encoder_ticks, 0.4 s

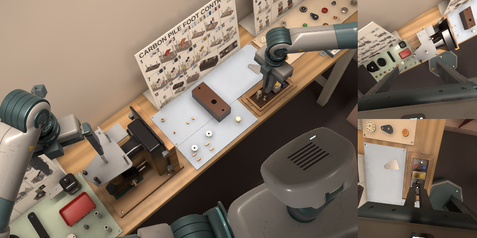R joints 85 44 -90 116 -95 89 -38, 538 -202 62, 0 0 -100, -94 -34 0, 11. L joints 162 74 -122 117 -55 115 -134, 361 451 400, 0 0 -100, 0 -100 0, 128. Torso joints 617. Base. Camera -54 238 1260, 44 -7 -90, -33 -94 -9
3010,2547,1028,3366,965,3056,1616,11,3893,2887,663,3377,1421,3361,520,128,617,0,0,2048

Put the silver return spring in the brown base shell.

2988,2547,1025,3364,942,3045,1616,0,3891,2890,662,3381,1418,3358,521,128,620,0,0,2048
